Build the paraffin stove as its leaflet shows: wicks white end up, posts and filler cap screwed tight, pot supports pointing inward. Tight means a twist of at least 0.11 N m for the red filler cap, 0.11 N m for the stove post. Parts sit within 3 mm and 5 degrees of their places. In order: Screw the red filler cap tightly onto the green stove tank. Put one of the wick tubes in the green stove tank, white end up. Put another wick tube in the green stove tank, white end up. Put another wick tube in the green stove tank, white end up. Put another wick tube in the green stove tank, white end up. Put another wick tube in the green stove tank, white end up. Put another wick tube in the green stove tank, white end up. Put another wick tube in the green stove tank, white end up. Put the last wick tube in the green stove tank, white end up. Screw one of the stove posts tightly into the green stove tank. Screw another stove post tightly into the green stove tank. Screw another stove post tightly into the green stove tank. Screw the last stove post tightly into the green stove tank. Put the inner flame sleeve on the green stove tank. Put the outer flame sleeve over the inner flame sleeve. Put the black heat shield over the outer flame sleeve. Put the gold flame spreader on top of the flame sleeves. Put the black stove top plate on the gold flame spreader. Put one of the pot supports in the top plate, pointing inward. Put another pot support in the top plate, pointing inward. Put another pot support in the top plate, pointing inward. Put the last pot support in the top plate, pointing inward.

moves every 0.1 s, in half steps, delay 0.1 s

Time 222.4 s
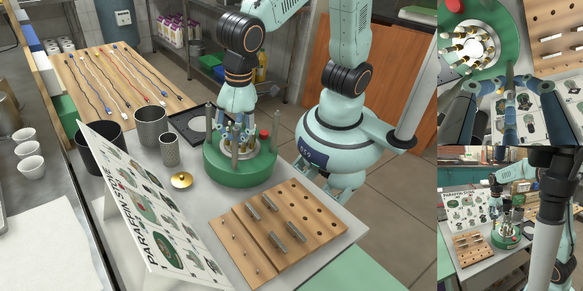C540 R511607390500600500463500407012t500485646i512507646m488507645e575516442

R500500500500620500500
R500500500500618500500
R500500500500620500500
R500500500500622500500
R500500500500620500500
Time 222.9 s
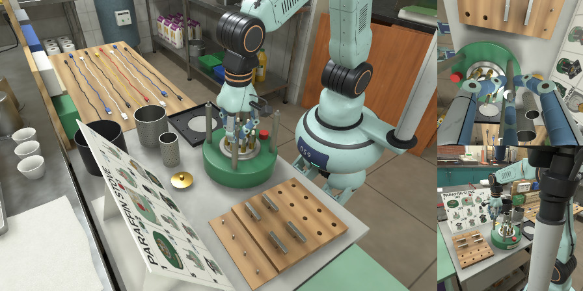C540 R511607390500600500400500493012t500485646i512507646m488507645e575516442

R500500500500618500500
R500500500500620500500i482491489m515488490
R500500500500622500500
R500500500500622500500
R500500500500620500500
